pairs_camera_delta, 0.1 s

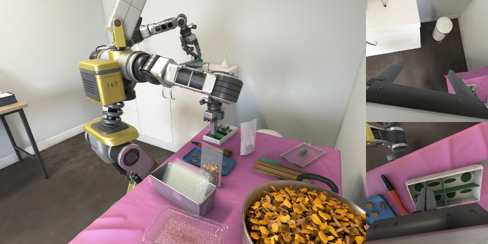R 151 48 1035, 4 90 43, 65 -35 68, 2. L 67 -436 1335, 36 72 59, 57 33 -75, 110. Base. Camera 520, -4 -91 -42

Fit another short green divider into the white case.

R: position x=+0 y=+3 z=+1 rotation rx=-0.2 ry=-0.1 rz=+0.2 grip=-2 | L: position x=+0 y=+0 z=+0 | base forward=+0 left=+0 turn_left=+0.0
